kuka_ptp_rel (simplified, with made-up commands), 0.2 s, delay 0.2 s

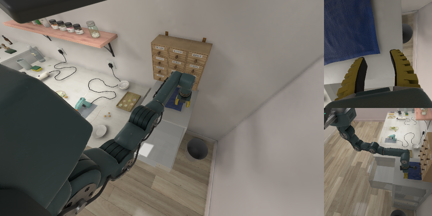R joints -84 28 50 18 2 -88 -13, 117 549 962, -1 14 -99, 99 12 0, 56. Torso joints 380. Base. Head 113 54. Camera 171 67 1567, -23 53 -81, 92 40 0

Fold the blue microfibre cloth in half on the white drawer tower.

PTP_REL {A1 -0.18, A2 5.95, A3 -8.37, A4 -2.66, A5 -0.21, A6 4.16, A7 0.54}
GRIP(29.0)
